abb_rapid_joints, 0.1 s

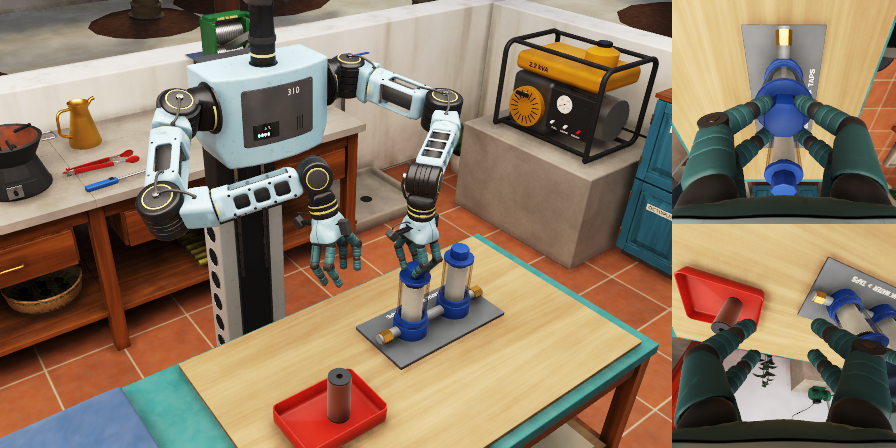R joints 64 35 -67 110 -121 91 137, 492 -85 252, 28 10 -95, -34 94 0, 53, tips 19 -35 131, 19 34 131, -19 34 131, -19 -34 131. L joints 83 27 -91 82 -96 85 -125, 525 103 209, 0 0 -100, -100 1 0, 18, tips 19 17 130, 19 -18 130, -19 -17 130, -19 17 130. Torso joints 807. Base. Camera 1387 -754 1065, -69 50 -53, 58 81 1
T_ROB_R: MoveAbsJ [64.2,35.4,-67.1,109.7,-120.7,91.4,136.6], vmax, fine, tool0;
T_ROB_R: g_MoveTo 52.9;
T_ROB_R: Set_thumb [18.9,-34.7,131.1];
T_ROB_R: Set_index [18.6,34.4,131.4];
T_ROB_R: Set_middle [-18.6,34.3,131.3];
T_ROB_R: Set_ring [-18.6,-34.3,131.1];
T_ROB_L: MoveAbsJ [82.8,26.7,-91.2,81.6,-96.0,84.7,-125.4], vmax, fine, tool0;
T_ROB_L: g_MoveTo 18.4;
T_ROB_L: Set_thumb [19.5,16.7,129.7];
T_ROB_L: Set_index [18.6,-18.0,130.0];
T_ROB_L: Set_middle [-18.6,-17.3,129.7];
T_ROB_L: Set_ring [-18.6,17.2,130.1];
Set_torso [807.2];
Set_base [0.0,0.0,0.0];

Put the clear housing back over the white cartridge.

T_ROB_R: Set_thumb [18.7,-34.5,131.3];
T_ROB_R: Set_index [18.6,34.8,131.4];
T_ROB_R: Set_middle [-18.6,34.3,131.5];
T_ROB_R: Set_ring [-18.6,-34.6,131.1];
T_ROB_L: MoveAbsJ [83.2,26.8,-91.9,81.9,-95.6,84.3,-156.1], vmax, fine, tool0;
T_ROB_L: g_MoveTo 3.4;
T_ROB_L: Set_thumb [16.5,-14.7,111.6];
T_ROB_L: Set_index [24.6,29.1,88.0];
T_ROB_L: Set_middle [-11.6,28.7,89.7];
T_ROB_L: Set_ring [-12.6,-29.8,88.2];
Set_base [0.0,-0.1,0.0];
